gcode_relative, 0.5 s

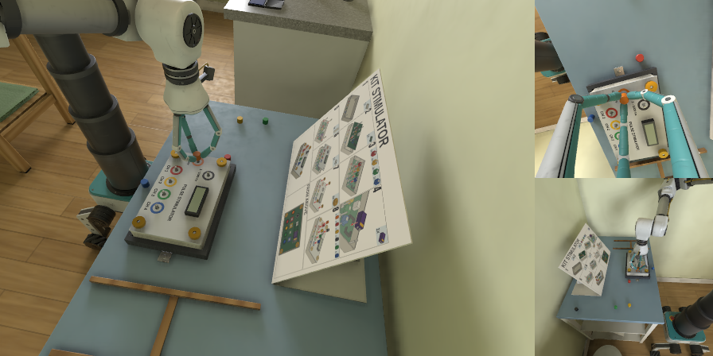R 426 -215 77, 0 0 -100, 70 -71 0, 12, tips 0 -12 198, 11 7 199, -12 7 199. Base. Camera 627 -631 557, -4 62 -78, 98 16 8

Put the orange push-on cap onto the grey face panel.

G91 G1 X0.6 Y0.3 Z-2.0 A0.0 B0.0 C0.0 S0.0
M100 (middle) 1.3 0.3 -0.6
